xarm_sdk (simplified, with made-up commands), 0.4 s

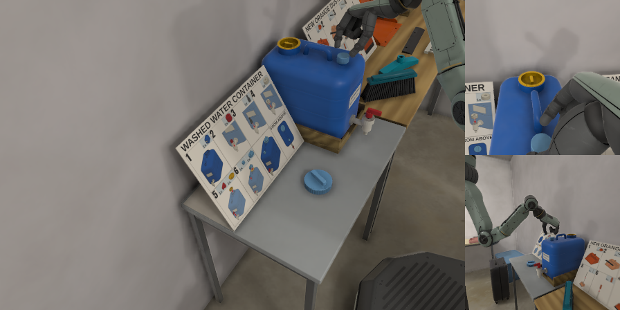R 589 -58 328, 7 52 -85, 99 -17 -2, 27, tips 19 24 149, 20 88 150, 8 53 89, -13 48 80. Camera -21 787 935, 59 -38 -71, -62 -77 -10
arm.set_servo_cartesian([589.5, -57.9, 328.3, -179.0, -31.7, 79.9])
arm.set_gripper_position(201)
arm.move_thumb(19.5, 24.2, 148.7)
arm.move_index(20.0, 88.3, 149.7)
arm.move_middle(8.3, 52.8, 89.2)
arm.move_ring(-13.2, 48.0, 79.7)

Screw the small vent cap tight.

arm.set_servo_cartesian([594.9, -60.8, 295.3, -180.1, -35.1, 77.5])
arm.set_gripper_position(139)
arm.move_thumb(19.6, 31.3, 148.7)
arm.move_index(20.0, 84.3, 149.7)
arm.move_middle(8.3, 52.1, 88.8)
